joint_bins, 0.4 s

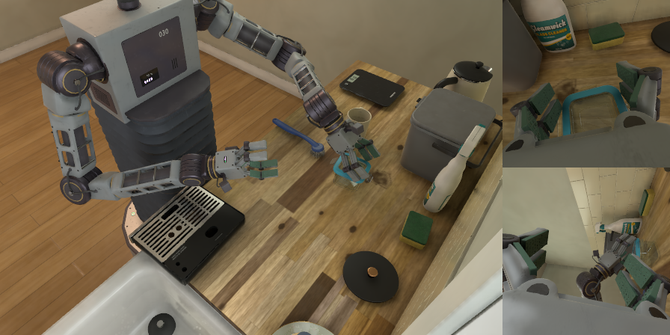R joints 3 20 -24 120 -141 8 93, 593 -31 189, 78 57 27, 0 43 -90, 112. L joints 52 37 -53 95 -159 69 59, 767 206 86, 78 7 -63, 16 -98 9, 97. Torso joints 366. Camera 979 -555 876, -44 50 -74, 76 65 -1

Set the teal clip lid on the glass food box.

128 128 128 128 128 128 128 255 132 130 114 132 113 129 137 198 128
